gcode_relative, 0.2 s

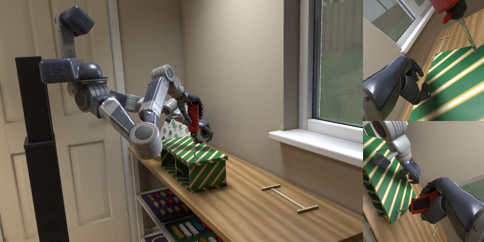R 462 -211 1074, 18 -9 -98, 85 51 11, 35, tips -1 20 122, 22 66 124, 6 74 126, -11 79 122, -27 68 109. L 571 -116 934, 24 -19 -95, -61 73 -30, 8, tips 18 -30 107, 18 -64 108, 6 -43 74, -10 -40 66, -22 -39 59. Base. Camera -62 -1394 1330, 37 91 -20, 92 -39 -6

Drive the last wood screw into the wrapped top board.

T1 G91 G1 X0.4 Y0.0 Z-1.6 A0.0 B0.0 C0.0 S19.7
T1 M100 (thumb) -1.0 2.1 -1.1
T1 M100 (middle) -0.2 -0.9 -1.0
T2 G91 G1 X0.0 Y0.0 Z0.0 A0.0 B0.0 C0.0 S8.2
